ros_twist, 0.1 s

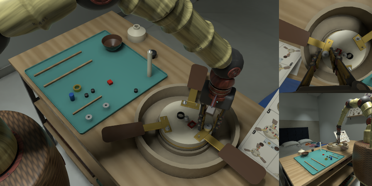R 646 -242 100, 0 0 -100, -49 87 0, 32. Base. Camera 135 -542 868, 40 54 -74, 79 -61 -1

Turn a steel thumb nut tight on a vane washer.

twist: {linear: {x: 0.001, y: 0.000, z: 0.005}, angular: {x: -0.06, y: 0.02, z: 2.21}}
gripper: {position: 0.032}
cmd_vel: {linear: {x: 0.000, y: 0.000}, angular: {z: 0.00}}
